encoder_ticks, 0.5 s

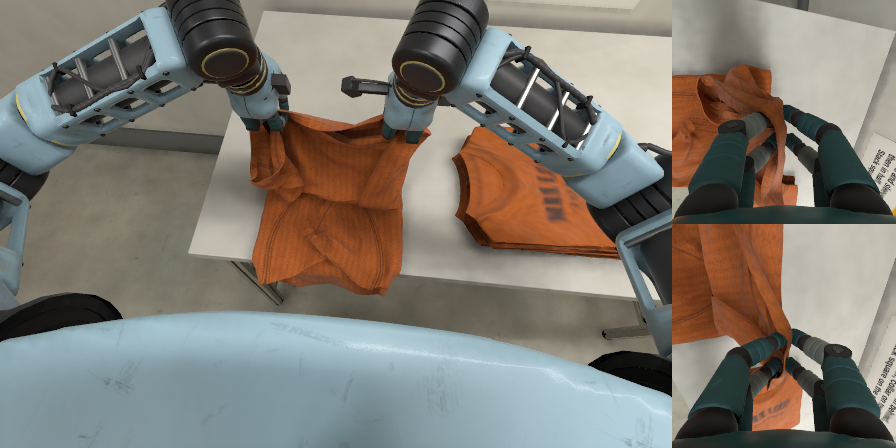R joints 60 25 -61 115 44 -107 69, 480 -60 1001, 42 0 -91, 91 0 42, 0, tips 18 -1 130, 19 10 132, -19 6 132, -19 -10 133. L joints 60 45 -59 124 53 -99 -115, 479 150 1001, 43 0 -90, 90 0 43, 0, tips 19 2 131, 19 -9 133, -19 -8 134, -19 7 133. Torso joints 715. Base. Head 6 66. Camera 113 6 1392, 40 4 -91, 10 -99 0
2730,2336,1359,3357,2554,832,2835,0,18,-1,130,19,10,132,-19,6,132,-19,-10,133,2729,2565,1381,3457,2648,927,739,0,19,2,131,19,-9,133,-19,-8,134,-19,7,133,715,0,0,2048,2114,2798

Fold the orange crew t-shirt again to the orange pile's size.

2730,2336,1359,3361,2554,829,2837,0,18,19,117,19,-24,110,-19,-28,109,-19,25,110,2729,2567,1382,3462,2649,925,742,0,19,-20,118,19,27,110,-19,29,109,-19,-28,108,715,122,-8,2048,2114,2797
